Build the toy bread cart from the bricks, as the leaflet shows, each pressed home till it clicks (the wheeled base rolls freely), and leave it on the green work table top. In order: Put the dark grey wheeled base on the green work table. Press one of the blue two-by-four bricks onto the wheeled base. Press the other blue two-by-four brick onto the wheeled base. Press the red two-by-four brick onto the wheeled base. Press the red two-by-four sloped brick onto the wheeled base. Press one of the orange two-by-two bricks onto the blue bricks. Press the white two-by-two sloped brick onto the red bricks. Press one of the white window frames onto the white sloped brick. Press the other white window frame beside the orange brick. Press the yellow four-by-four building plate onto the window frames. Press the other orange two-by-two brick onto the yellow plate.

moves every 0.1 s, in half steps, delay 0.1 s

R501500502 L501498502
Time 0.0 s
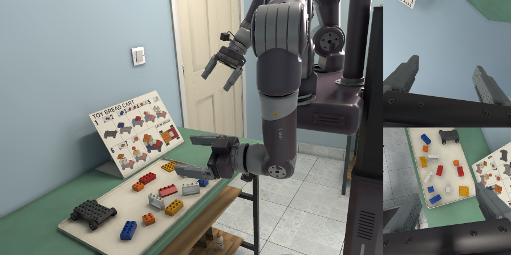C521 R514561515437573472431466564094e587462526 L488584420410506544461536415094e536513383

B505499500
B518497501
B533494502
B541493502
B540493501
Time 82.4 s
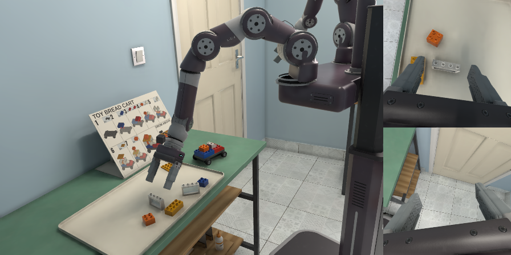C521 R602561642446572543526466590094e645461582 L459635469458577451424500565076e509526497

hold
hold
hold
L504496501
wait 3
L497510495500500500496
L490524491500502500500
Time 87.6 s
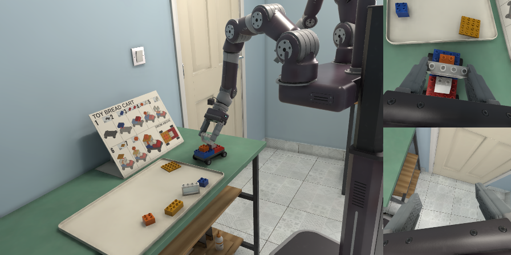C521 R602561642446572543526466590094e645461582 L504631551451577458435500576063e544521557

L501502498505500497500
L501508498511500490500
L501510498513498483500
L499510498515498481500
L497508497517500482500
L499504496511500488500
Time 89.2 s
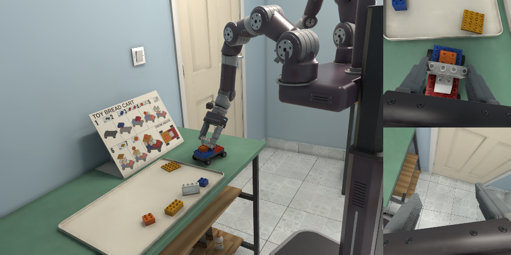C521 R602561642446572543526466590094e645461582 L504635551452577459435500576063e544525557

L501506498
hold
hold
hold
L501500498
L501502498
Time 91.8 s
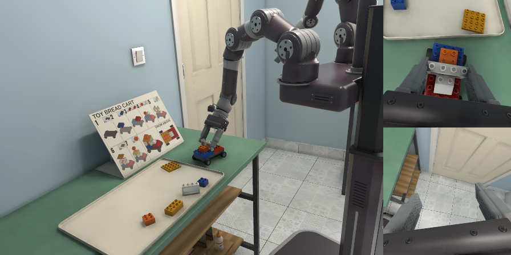C521 R603561642446572543526466590094e645461582 L504638551451576458435501576063e543529557

hold
hold
hold
L499512496
L499508496502500499514
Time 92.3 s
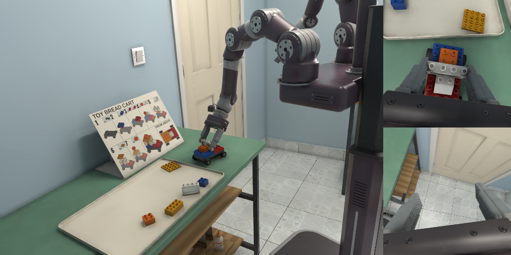C521 R603561642446572543526466590094e645461582 L504638551451576458435500576063e543528557

hold
hold
hold
hold
hold
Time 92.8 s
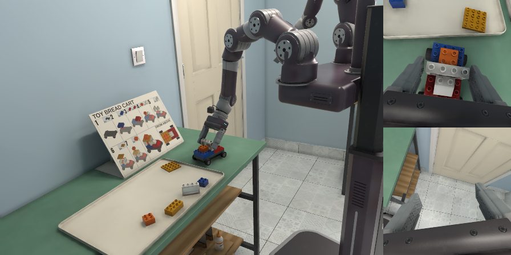C521 R602561642446572543526466590094e645461582 L504639551452577458435500576077e543529557

R497500497500500500460 L502498499
R478508498498496501460 L502494501
R457518499498492501460 L502488501
R427530495495486503460 L500478500499500502500
R404540487493482504460 L501466498
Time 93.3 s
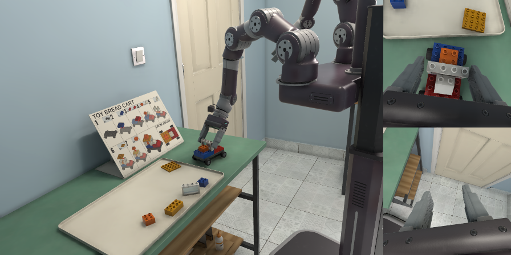C521 R595564642444573539522467592037e640464587 L504637551452577458435500576077e544526557

R394546478491480504478 L497448497501500498500
R392548470491480504500 L489436493500504494500
R395548460493480502500 L464446488502520484500
R397548450493482502500 L438464484505534474500
R401550443491482502500 L420484475506546469500
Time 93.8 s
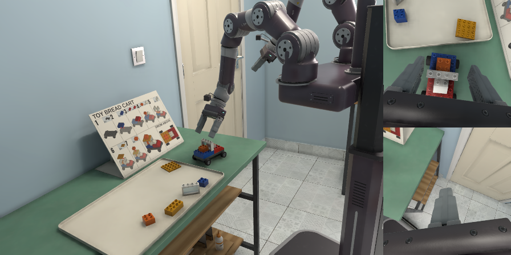C521 R566578635437574522506476597000e621476596 L499624550454582465443504582077e538511549

R405552436491482502500 L412494467509556467500
R411552429491482502500 L415500455511562472500
R419552423491482502500 L423500445514566477500
R427552417491482502500 L436500436515568483500
R432552412491482502500 L446504428515568489500
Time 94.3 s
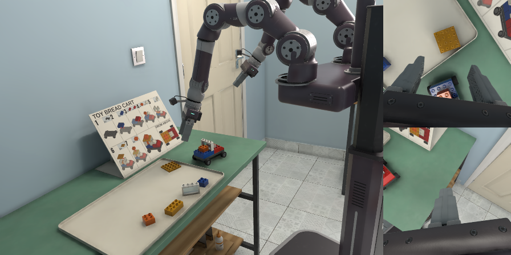C521 R541593617434575505489484598000e603489594 L476624539467594496498503600077e519505525

R439554410494482500500 L459506419516568494500
R446556405494484500500 L475508413515568498500
R454556401492484500500 L491508407515568504500
R462556399492484498500 L505510402516566508500
R469556397492484498500 L520514398519566513500
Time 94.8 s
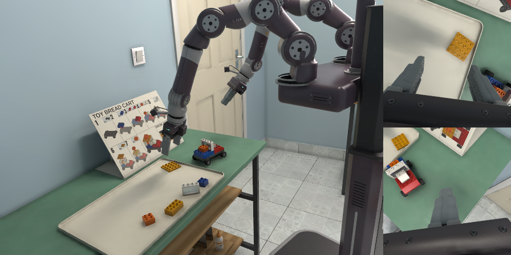C521 R526607594435576491475490596000e591501586 L469626518477594526554490584077e516511500

R474558394492484498500 L533518397518564517500
R482558394492484498500 L547518401520560520500
R490560396494484498500 L558518404519556522500
R497558410494486498500 L562522415517550521500
R502552428494490498500 L559524431515542521500
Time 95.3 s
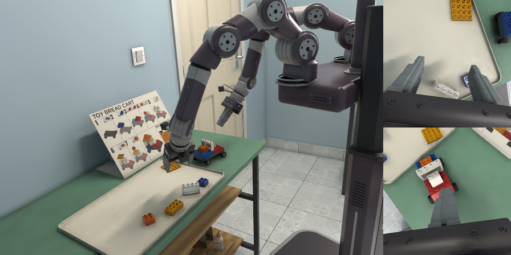C521 R519625563441577476460498592000e579519571 L480631488487582556594493533077e522526467

R503538457496494499500 L542520457509526513500
R504524485 L522514481505512505500
R502510499 L507506496
hold
hold
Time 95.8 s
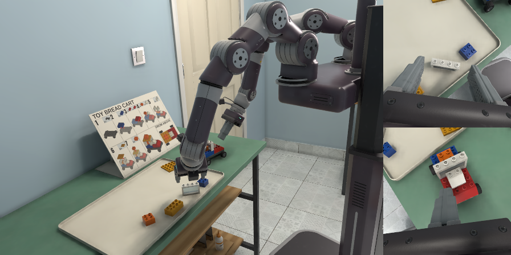C521 R518633555442577472457500590000e577524568 L487635480490576564599499516077e524532461

R504498499
hold
hold
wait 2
L504498501
L504496501
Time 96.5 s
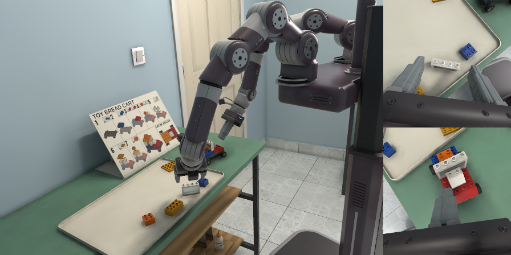C521 R519633555442577472457500590000e577524568 L487636480490576564599499516077e524532461

L504496501
hold
hold
hold
R496502499 L500508508
R491506496500498500500 L500522516499502502500
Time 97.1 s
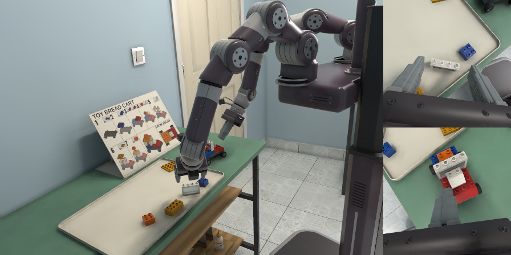C521 R518633555442577472457500590000e577525568 L487636481490576564599499516077e524532461

R485510494 L498538522
R483512495 L498546522
R488514497 L500544515
R496512499501498502500 L502536507
R501508498 L503522503
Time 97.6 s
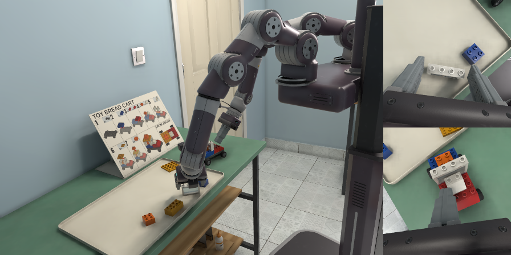C521 R514636554443577471455500590000e576529567 L486647485491576564599500515077e522541463

R504506499 L504512501499500502460
R502506501 L502504499499500502460
R502508501 L502500499498500499460
L502500501498500499490
L502498501500500500490
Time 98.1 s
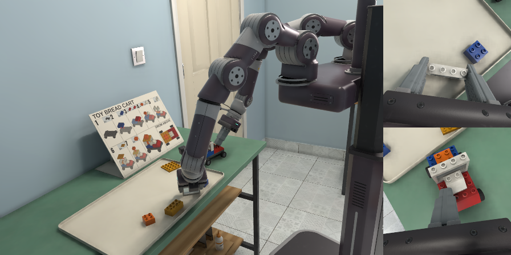C521 R514638554442576471455499589000e576532567 L487649485491577564599500515063e522544464

L502484501500500500490
L501466502500502500500
R504502501 L500448516500508500500
L499436537500518500500
L497438567502532501500
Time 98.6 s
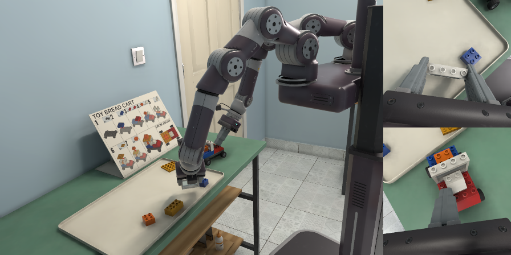C521 R514638554442576471455499589000e576532567 L486641488493577563599500511063e522538465

L498448595502542501500
L502456610502550501500
L509462616502552501500
L520470615502552499500
L528476615502554499500
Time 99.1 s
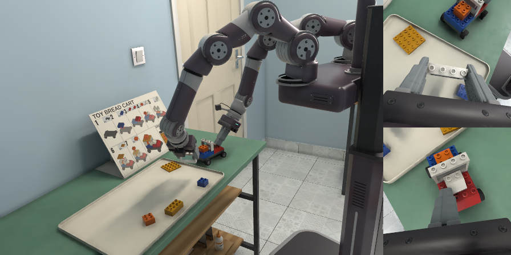C521 R514638554442576471455499589000e576532567 L488629517523577560593500464063e514528487

L537484613502554501500
L544492609500554500500
L542504592500546500500
L539512572501536498500
R502502499 L524514541502522499500
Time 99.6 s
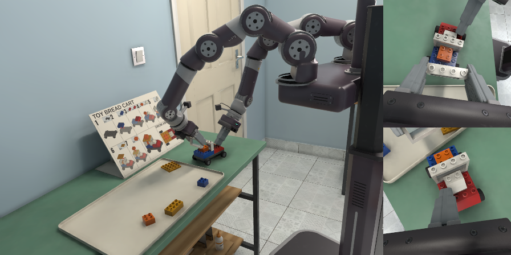C521 R514638554442576471455500589000e576532567 L497628541545577545570500429063e513529506

L510512517502508501500
hold
hold
hold
hold
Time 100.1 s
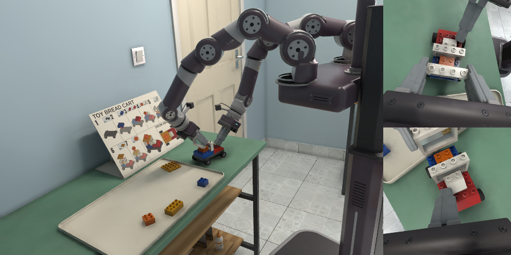C521 R514638554442576471455499589000e576532567 L498630545548576542566500425063e513532510

hold
hold
L501506498500502500500
L499514496
L501514498
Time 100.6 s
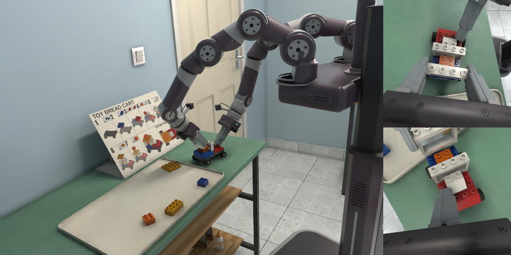C521 R514638554442576471455499589000e576532567 L498632545549576542565500424063e512534510

L502510499
L502508501
L504508501
L504508501
L504508501
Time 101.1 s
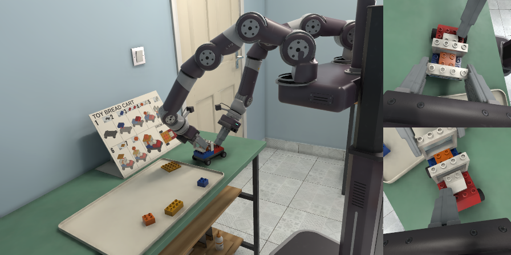C521 R514638554442576471455499589000e576532567 L498635545549576542565500424063e512537510

L504506501
L504506501
Re498504499 L504504501e504514499
L504502501
L503502503
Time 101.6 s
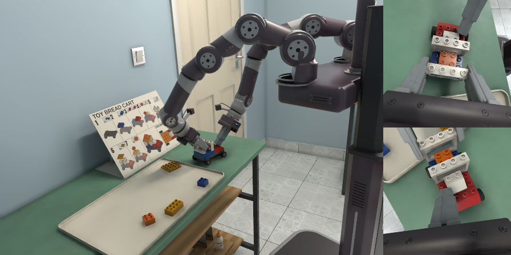C521 R514638554442576471455499589000e576532567 L498637545549577542565500424063e513539510

hold
hold
L504502501
L504502499
L505504497
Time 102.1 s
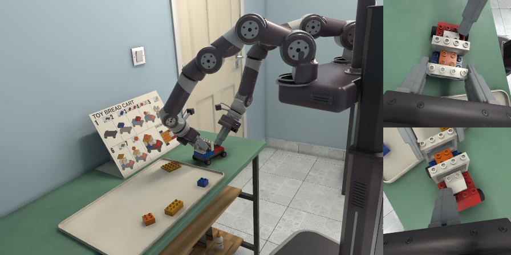C521 R514638554442576471455499589000e576532567 L498637545549577542565500424063e513539510

L504504499
L503506503
L505508503
L506510502
L506514502499500502500
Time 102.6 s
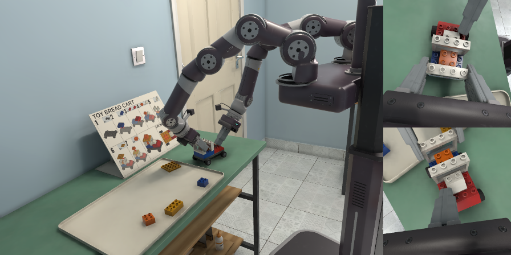C521 R514638554442576471455499589000e576532567 L498637545549576542565500424063e513540510

L507518504
hold
L506518502
hold
hold
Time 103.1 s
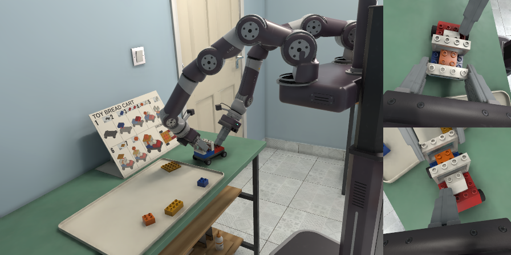C521 R515638554442576471455499589000e576532567 L498638545549576542565500424063e513541511

hold
hold
L506512502
L504508501499500502514
hold
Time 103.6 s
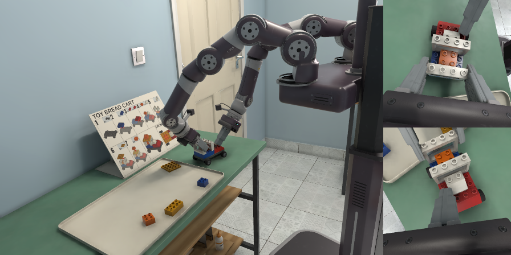C521 R514638554442576471455499589000e576532567 L498638545549577542565500424071e513541511

hold
hold
R503500503
R503486503500502500500
R504470507
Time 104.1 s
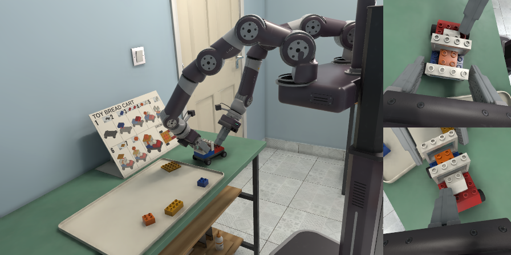C521 R514637554442576471455500589000e576531567 L499639545549577542565500424077e513541511

R509454529501506498500 L501492498
R518446558501514498500 L501484496502500499500
R529450588499520496500 L502472499
R538462607499524496500 L504462501
R547472614499526496500 L501444504498496501500
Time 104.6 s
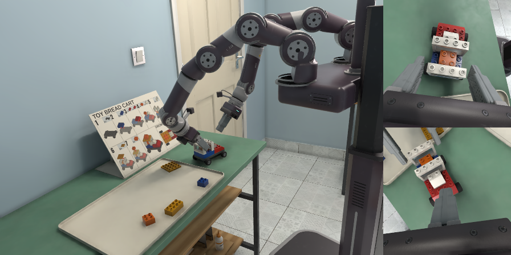C521 R520625573441578479468501595000e581517577 L498634545549576543565501424077e513536510

R553478613497528495540 L493432511496490501500
R562484611498530493540 L476448527491472502500
R569492609500530494540 L458474543489452503500
R571500601499528496540 L445492552487438503500
R571506591497526495540 L439500552485428502500
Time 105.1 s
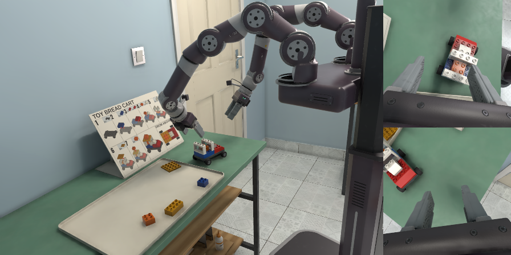C521 R536622602440580493494504600078e591511594 L490624554532581549587496450077e515525513

R553508566499520496515 L438504546485424502500
R534506538501514498500 L439506536487424503500
R519502515 L442506526491424502500
L444506518491424502500
L450508508492424500500
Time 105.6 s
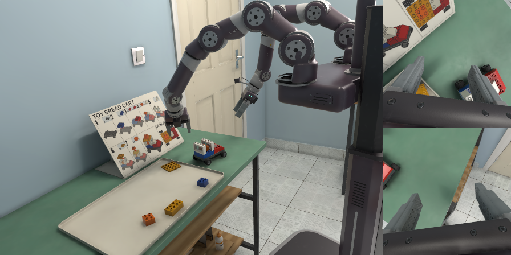C521 R544624612441581499505505600093e596511600 L473626563496588548598494520077e517522519

L456508503494424500500
L460508496496424501500
L466510487496424501500
L473510478496424501500
L476510473497422503500
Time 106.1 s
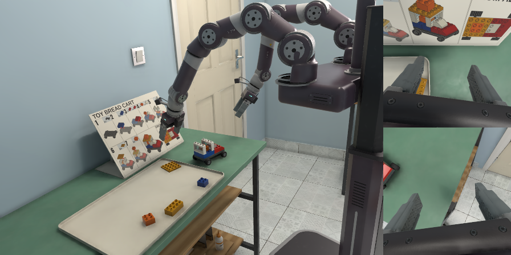C521 R544624612441581499505505600093e596511600 L462629561468590530561495579077e517520526

L486512467497424505500
L494514461497424505500
L501514455496424507500
L511514451496424507500
L519514449494424509500
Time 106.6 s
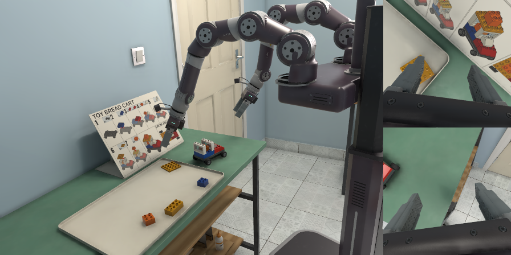C521 R544624612441581499505505600093e596511600 L459632552454589502500498600077e516520533

L526516447493426513500
L533518447492430514500
L533520453493440513500
L525518467494460509500
L515514483497480505500
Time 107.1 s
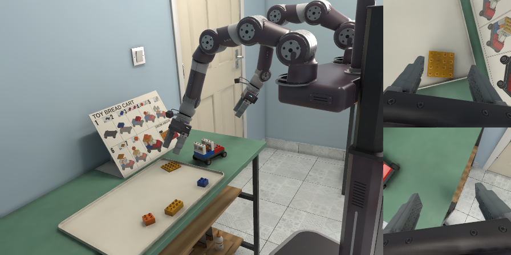C521 R544624612441581499505505600093e596511600 L465637539455583468442500581077e519527539

hold
hold
L504498499
hold
hold
